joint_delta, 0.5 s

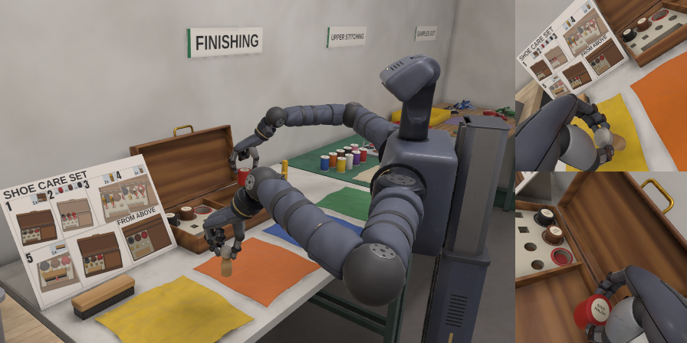R joints 101 59 -97 103 -105 60 -143, 591 -263 146, 0 0 -100, 98 20 0, 42, tips 15 17 124, 24 74 125, 6 75 125, -10 42 56, -22 41 51. L joints 92 89 -81 131 80 -65 30, 430 320 155, 0 -1 -100, -97 26 0, 20, tips 15 -27 124, 24 -62 125, 6 -63 125, -10 -43 56, -22 -42 51. Torso joints 599. Base. Camera 85 1201 680, 28 -90 -33, -95 -31 3

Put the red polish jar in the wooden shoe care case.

R464316511308585438333485t501521496i499490498m500490497r500499500l501499501 L499500499500499501500485t502488497i498507498m501504499r500500500l500500500 B500500500
